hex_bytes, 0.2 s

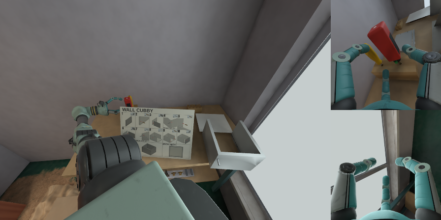R 388 726 -236, 72 68 -10, -54 65 53, 50, tips 0 -33 147, 28 16 147, -29 17 146. L -313 483 623, 87 14 46, 47 -3 -88, 80, tips 0 48 147, 42 -24 146, -41 -24 146. Base. Head 55 40. Camera 1450, 0 64 77, 100 0 0

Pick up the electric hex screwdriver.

800800800800800800A5E8008008008008008008008008007FB7E18F47AB8107FC6FC800800800800800800800800800800800800800800
